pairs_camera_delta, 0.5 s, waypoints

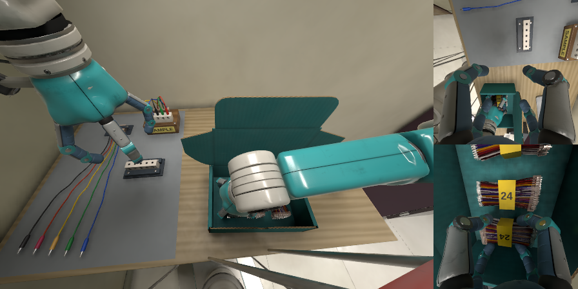R 45 146 388, -4 45 89, -70 63 -34, 53, tips 0 -35 123, 32 0 122, 0 32 122, -36 0 122. L -158 -5 246, -1 60 80, -71 -57 42, 73, tips 0 43 123, 43 0 124, 0 -43 124, -44 0 123. Base. Head -17 53. Camera 438, 0 -60 -80

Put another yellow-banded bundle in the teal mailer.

R: position x=+0 y=+10 z=+13 rotation rx=+0.0 ry=+0.1 rz=+0.0 grip=+8 thumb thumb_x=+0 thumb_y=-5 thumb_z=+0 index index_x=+4 index_y=+0 index_z=+0 middle middle_x=+0 middle_y=+4 middle_z=+0 ring ring_x=-4 ring_y=+0 ring_z=+0 | L: position x=+0 y=+0 z=+0 grip=+1 thumb thumb_x=+0 thumb_y=+0 thumb_z=+0 index index_x=+0 index_y=+0 index_z=+0 middle middle_x=+0 middle_y=+0 middle_z=+0 ring ring_x=+0 ring_y=+0 ring_z=+0
